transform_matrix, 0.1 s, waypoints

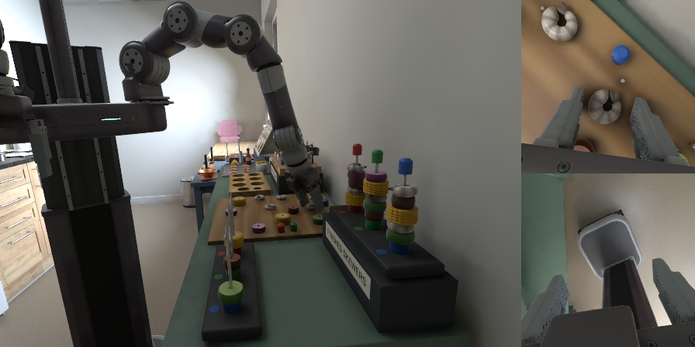R 309 -114 231, 0 0 -100, -26 -97 0, 94. L 349 543 31, -1 39 -92, 100 2 -1, 52. Base. Camera 921 -23 317, -81 55 -23, 57 82 -4
right matrix: 0.966 -0.258 0.000 0.309 -0.258 -0.966 0.000 -0.114 0.000 0.001 -1.000 0.231; gripper: 0.094
left matrix: -0.018 1.000 -0.013 0.349 0.920 0.022 0.392 0.543 0.392 -0.005 -0.920 0.031; gripper: 0.052
base: 0.000 0.000 0.000

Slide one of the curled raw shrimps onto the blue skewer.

right matrix: 0.967 -0.254 0.001 0.310 -0.254 -0.967 0.001 -0.114 0.001 -0.001 -1.000 0.230
left matrix: -0.011 1.000 -0.009 0.349 0.919 0.013 0.393 0.543 0.394 -0.004 -0.919 0.030; gripper: 0.033
